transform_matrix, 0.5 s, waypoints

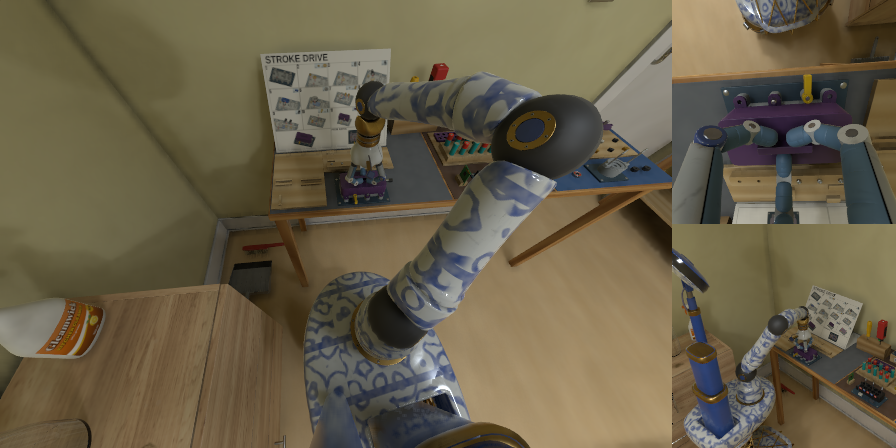R 464 -72 44, 0 -3 -100, 68 73 -2, 18, tips 0 -16 131, 13 4 130, -18 11 133. Base. Head -14 57. Camera 7 134 563, 52 -13 -84, -25 -97 0
matrix: -0.735 0.678 0.003 0.464 0.678 0.735 -0.027 -0.072 -0.021 -0.018 -1.000 0.044; gripper: 0.018; thumb: 0.000 -0.016 0.131; index: 0.013 0.004 0.130; middle: -0.018 0.011 0.133
base: 0.000 0.000 0.000
head: -0.251 1.001

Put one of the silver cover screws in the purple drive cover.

matrix: -0.735 0.678 -0.005 0.469 0.678 0.735 -0.024 -0.060 -0.013 -0.021 -1.000 0.066; thumb: 0.000 -0.016 0.132; index: 0.014 0.008 0.133; middle: -0.015 0.008 0.133
head: -0.253 1.000
